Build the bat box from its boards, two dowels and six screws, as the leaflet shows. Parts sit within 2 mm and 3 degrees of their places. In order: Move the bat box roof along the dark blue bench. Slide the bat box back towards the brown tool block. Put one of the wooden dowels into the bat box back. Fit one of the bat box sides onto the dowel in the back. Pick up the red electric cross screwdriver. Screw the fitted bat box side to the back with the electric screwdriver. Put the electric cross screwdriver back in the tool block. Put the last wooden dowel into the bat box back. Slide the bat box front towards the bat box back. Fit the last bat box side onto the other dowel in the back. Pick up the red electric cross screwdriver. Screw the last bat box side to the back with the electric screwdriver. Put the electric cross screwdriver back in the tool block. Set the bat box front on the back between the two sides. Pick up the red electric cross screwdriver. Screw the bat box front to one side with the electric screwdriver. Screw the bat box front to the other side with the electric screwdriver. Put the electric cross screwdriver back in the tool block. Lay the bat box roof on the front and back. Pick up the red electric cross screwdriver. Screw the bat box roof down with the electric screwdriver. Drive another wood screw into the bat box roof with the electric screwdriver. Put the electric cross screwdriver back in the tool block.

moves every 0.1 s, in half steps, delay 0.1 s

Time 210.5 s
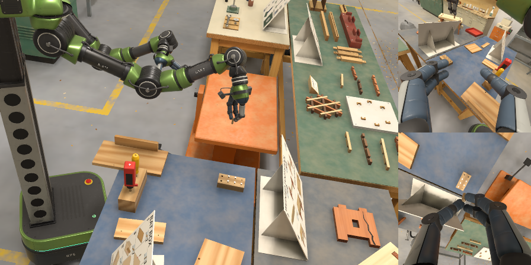C539 R557728562500600501461500592000t500491645i512509647m488504646e470707581 L493733630545535418415487448058t500538645i512463646m488463646e402746687

R496442502e502440501 L496444502e503442500
R496444502e502442501 L497444503e504442501
R496448502e502444501 L497448503e503444500
R496454502e499448502 L499456502e502446501
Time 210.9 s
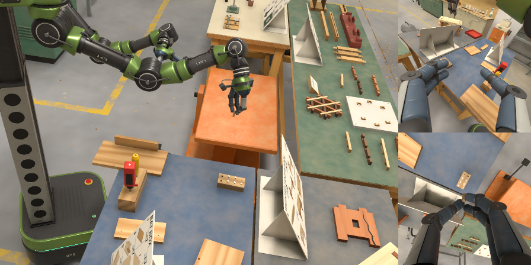C539 R557719562500600501461500592000t500491645i512509647m488504646e470698581 L493725631545535418415487448058t500538645i512463646m488463646e402737687

R496464502e499456502 L497464500e500454500
R496474502e500466503 L497474500e500466500
R497484503
hold
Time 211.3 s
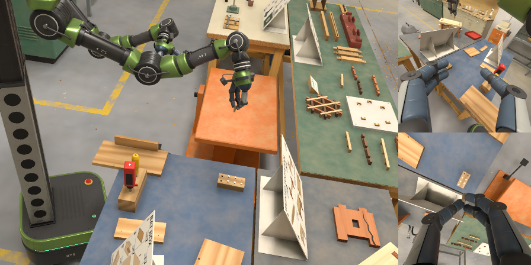C539 R556714562500600501461500592000t500491645i512509647m488504646e470693581 L493720630545535418415487448058t500538645i512463646m488463646e401731687

hold
hold
L496496502
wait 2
B500499500
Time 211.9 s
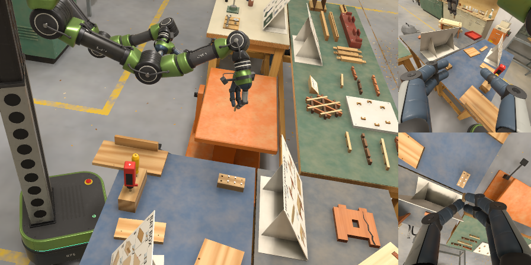C539 R557714563500600501461500592000t500491645i512509647m488504646e470692581 L493720630545535418415487448058t500538645i512463646m488463646e401731687

B499495502
B497487505
B495479508
B493471510
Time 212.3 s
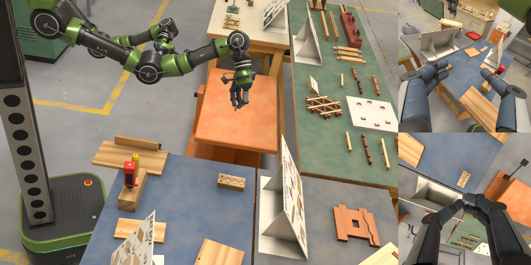C539 R558714562500600500459500591000t500491645i512509647m488504646e471693578 L494720629546535418416487447058t500538645i512463646m488463646e401731683

B491463513
B490455516
R497498495 B489450518
B488445519
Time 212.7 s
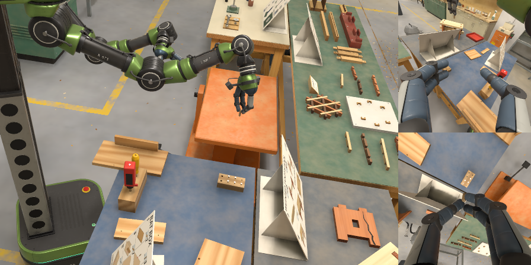C539 R562714552500600500456500590000t500491645i512509647m488504646e475693565 L495720616549535420418487444058t500538645i512463646m488463646e401731667

B486441521
R497498500 B486438522
B486436523
B486435523
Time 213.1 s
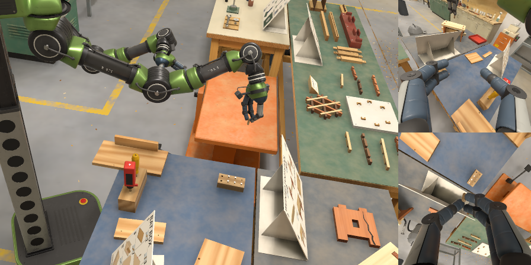C539 R570714540500600501450500587000t500491645i512509647m488504646e481693548 L499720600554535424422487439058t500538645i512463646m488463646e401731645

B485435523
B486437523
B487439522
B487443521
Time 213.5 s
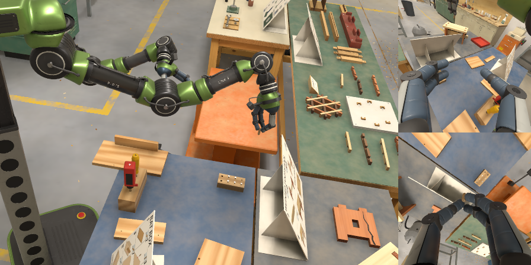C539 R578714527500600501445499583000t500491645i512509647m488504646e490692530 L504720583559536427426487434058t500538645i512463646m488463646e403731622

B488448519
B489453517
B491459514
B492466512
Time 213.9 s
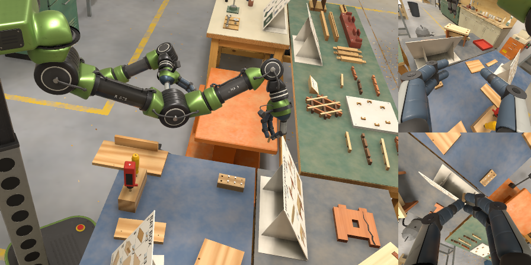C539 R585714519500600501440499580000t500491645i512509647m488504646e496692517 L508720570563536431430487430058t500538645i512463646m488463646e405731604

B494475509
B496483506
L493498505500500500500 B498491503
hold
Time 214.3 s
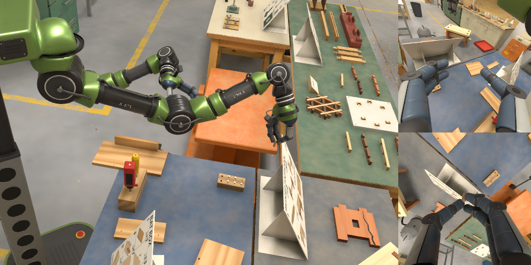C539 R588714515500600501439499579000t500491645i512509647m488504646e499693512 L510720565564536432431487429058t500538645i512463646m488463646e407731597

hold
L497498500
hold
hold
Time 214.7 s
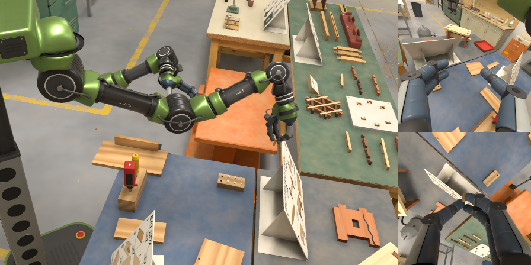C539 R588714516500600500439500579000t500491645i512509647m488504646e499693512 L510720566564536432431487429058t500538645i512463646m488463646e407731597

hold
hold
hold
hold
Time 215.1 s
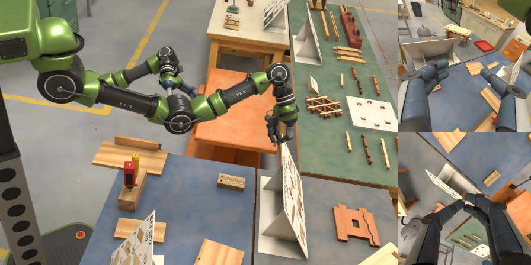C539 R588714515500600501439499579000t500491645i512509647m488504646e499693512 L510720565564536432431487429058t500538645i512463646m488463646e407731597

hold
hold
hold
R492504506 L496486505500498497500
R486514517500498500500 L496468515501498493500
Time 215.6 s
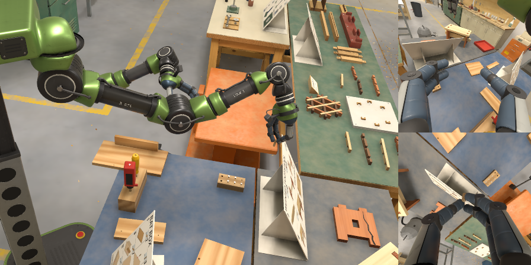C539 R588714516500600501439500579000t500491645i512509647m488504646e499693512 L510720566564536432431487429058t500538645i512463646m488463646e407731597

R475532536499496502500 L495440527500494484500
R464550551496494502500 L495416537501494477500
R450570565493492505500 L494400545501492474500
R438584570490492505500 L494396545502492473500
